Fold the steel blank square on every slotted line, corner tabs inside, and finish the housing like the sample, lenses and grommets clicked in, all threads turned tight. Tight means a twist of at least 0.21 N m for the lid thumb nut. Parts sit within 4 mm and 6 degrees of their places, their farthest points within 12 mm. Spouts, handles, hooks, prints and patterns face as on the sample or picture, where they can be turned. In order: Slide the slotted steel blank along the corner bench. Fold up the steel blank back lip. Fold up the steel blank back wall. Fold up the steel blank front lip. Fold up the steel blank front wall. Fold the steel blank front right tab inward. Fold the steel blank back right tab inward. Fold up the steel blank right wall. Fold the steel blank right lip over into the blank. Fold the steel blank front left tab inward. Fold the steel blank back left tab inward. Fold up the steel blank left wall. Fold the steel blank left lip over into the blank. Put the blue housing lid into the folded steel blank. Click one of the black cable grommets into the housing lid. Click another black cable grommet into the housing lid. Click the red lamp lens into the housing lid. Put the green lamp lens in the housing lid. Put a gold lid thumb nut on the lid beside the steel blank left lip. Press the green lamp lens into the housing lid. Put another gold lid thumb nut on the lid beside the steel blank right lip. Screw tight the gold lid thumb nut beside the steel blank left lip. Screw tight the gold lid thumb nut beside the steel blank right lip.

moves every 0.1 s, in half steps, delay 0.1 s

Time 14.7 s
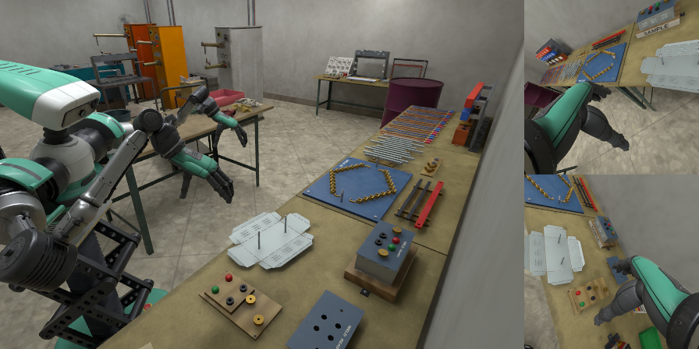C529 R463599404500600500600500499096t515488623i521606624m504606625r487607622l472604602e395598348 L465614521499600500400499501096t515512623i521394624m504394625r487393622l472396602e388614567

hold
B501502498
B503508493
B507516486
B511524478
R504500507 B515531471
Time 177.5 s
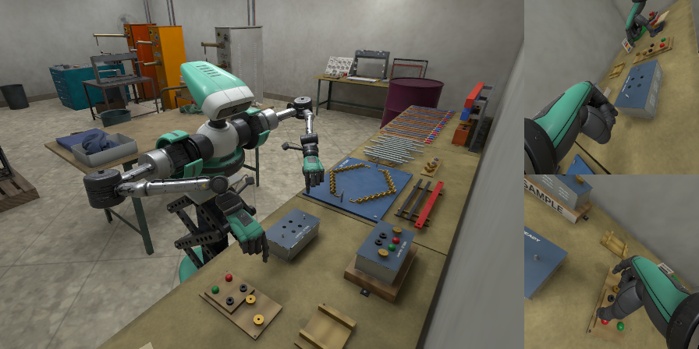C529 R490652408500600500574500433055t516499624i515594625m506543574r490540566l479539560e387606426 L542650487499594466503534594000t521456580i517452625m506456575r490460566l478461560e551602610

hold
R501498502
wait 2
Ri500501500
Rt499497500i502504500m499501511
Rt499493501i505507500m498512533
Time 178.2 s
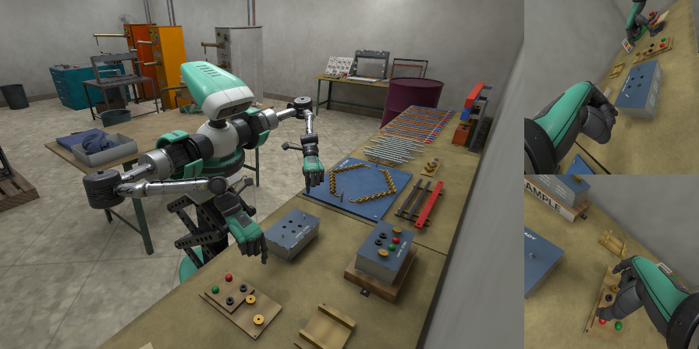C529 R490652408500600500574500433055t516499624i515595625m506543574r490540566l479539560e386607426 L542650487499594466503534594000t521456580i517452625m506456575r490460566l478461560e551602610

Rt500490499i507509499m499540546
Rt500492499i506507499m501559536
Rm502548515
Rm502526502
hold
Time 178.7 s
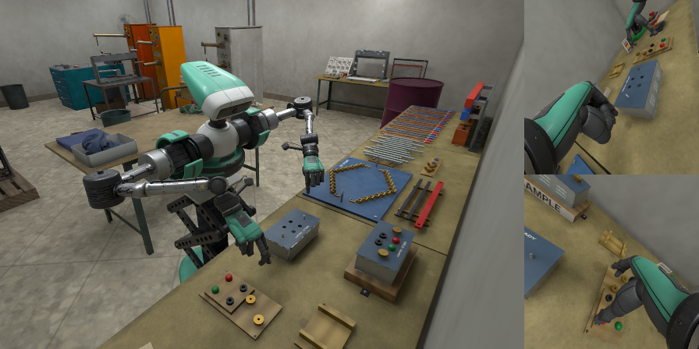C529 R490652408500600500574500433096t515488623i523605625m506598626r490540566l479539560e386607426 L542650487499594466503534594000t521456580i517452625m506456575r490460566l478461560e551602610

hold
hold
R481500471501492502500t500505502i501494501m500494500
R463498440501486502500t500511502i501489501m500489500
R445500416503482503500t500511501i500490500m500489500
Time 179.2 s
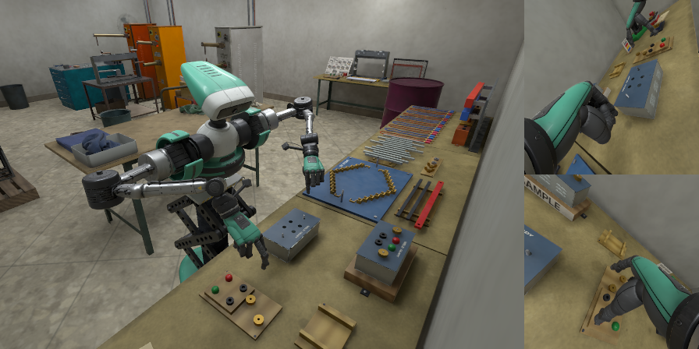C529 R488652404499600500577501436096t515490624i524599626m507603626r490540566l479539560e385608426 L542650488499594466503534594000t521456580i517452625m506456575r490460566l478461560e551602610

R442504408503480503500t500511500m500489499
R449530420503482503500i500493499m500489500
R463556440501488502500i500490500m500488500
R477572467498494501500t500503499i500489500m500488500
R493566488t500509500i500489500m500488500
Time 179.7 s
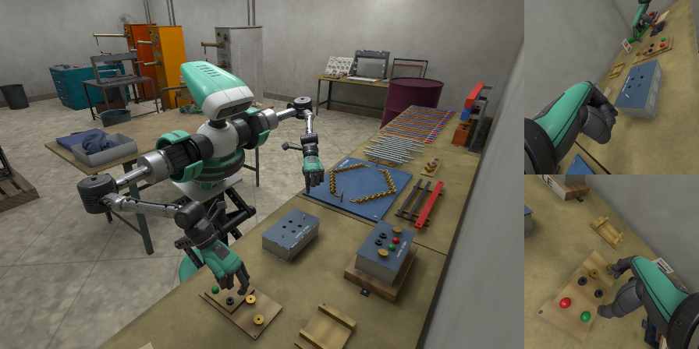C529 R475660385497600502585504447065t515504625i524584626m507583626r490540566l479539560e378613429 L542650487499594466503534594000t521456580i517452625m506456575r490460566l478461560e551602610

R499540498t500511500i500489500m500488500
R501512502500500500500t500510500i500489500m500495500
Rt500510500i500494500m500495500
Rt500510500i500497500
Rt500502499i500497499m500497499
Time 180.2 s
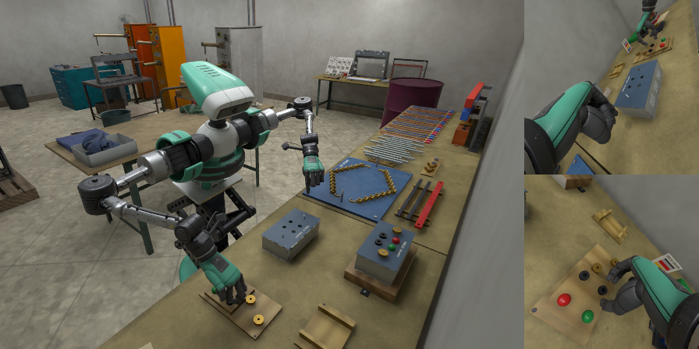C529 R475667384497600502585504448036t515519625i524569626m507570626r490540566l479539560e378614430 L542650488499594466503534594000t521456580i517452625m506456575r490460566l478461560e551602610

Rt501507498i500495498m500495498r500501498l500500498
Rt500501500i500499500m500499500r500501500l500499500
Rt500508499i500498500m500498500r500500499l500500499
Rt501513497i499495499m499495498r500500498l500501498
Rt500500501i500502500m500501500r500500501l500500501
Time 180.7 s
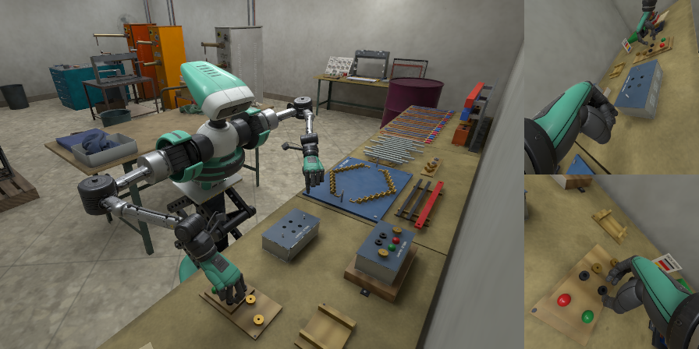C529 R475667384497600502585504448024t515527624i524565625m507566625r490540565l478539559e378614430 L542650487499594466503534594000t521456580i517452625m506456575r490460566l478461560e551602610

R500502500m500504501
R500516500t499493502
R499530498
R499534498
R500530500
